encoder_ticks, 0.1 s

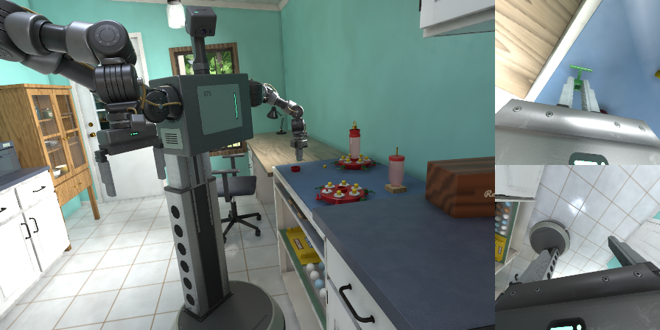R joints -3 119 8 135 -71 23 142, 316 -470 310, 0 0 -100, 0 -100 0, 110. L joints 86 123 -120 93 -57 1 -51, 34 719 47, 0 0 -100, 94 -34 0, 15. Torso joints 777. Base. Camera 893 -768 481, -63 73 -25, 77 63 -10
2010,3404,2134,3585,1242,2306,3661,110,3026,3453,686,3106,1402,2055,1467,15,777,0,0,2048

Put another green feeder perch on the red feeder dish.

2013,3407,2137,3582,1241,2312,3660,110,2971,3468,804,3201,1333,2048,1496,8,774,0,0,2048
